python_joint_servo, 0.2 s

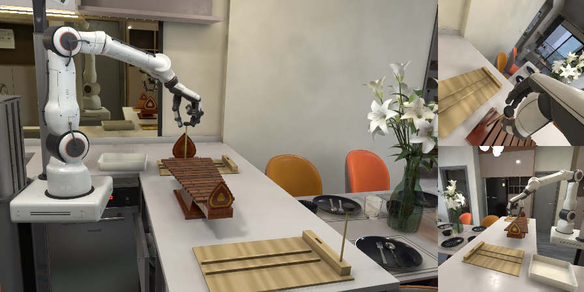R joints -40 -6 112 -29 43 16, 493 339 285, 3 2 -100, 92 39 4, 38, tips 21 36 177, 34 96 178, 9 96 178, -14 57 94, -31 56 83. Torso joints 585. Base. Camera 444 -1320 589, 12 96 -24, 99 -11 5
arm.servo_j([-0.700, -0.110, 1.958, -0.501, 0.759, 0.281])
arm.gripper.move(0.038)
arm.move_thumb(0.021, 0.036, 0.177)
arm.move_index(0.034, 0.096, 0.178)
arm.move_middle(0.009, 0.096, 0.178)
arm.move_ring(-0.014, 0.057, 0.094)
arm.move_little(-0.031, 0.056, 0.083)
torso.move(0.585)
base.move(0.000, 0.000, 0.000)

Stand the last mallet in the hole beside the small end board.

arm.servo_j([-0.702, -0.114, 1.942, -0.501, 0.783, 0.266])
arm.gripper.move(0.042)
arm.move_thumb(0.021, 0.034, 0.177)
arm.move_index(0.034, 0.099, 0.178)
arm.move_middle(0.009, 0.099, 0.178)
arm.move_ring(-0.014, 0.057, 0.093)
arm.move_little(-0.030, 0.056, 0.084)
